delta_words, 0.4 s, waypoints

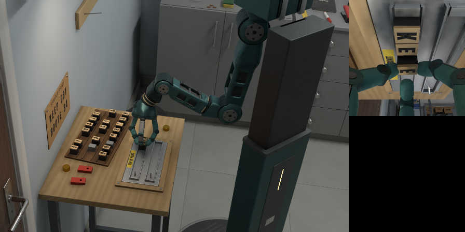R -40 1180 1466, -5 90 -43, 80 -22 -55, 19, tips 0 -20 152, 20 11 152, -9 5 147. Base. Camera 1239, 4 58 81, 100 -7 0

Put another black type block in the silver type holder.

R down 12 away 7 cw 1 close 15t500502499i497499499m500500500 B500500500
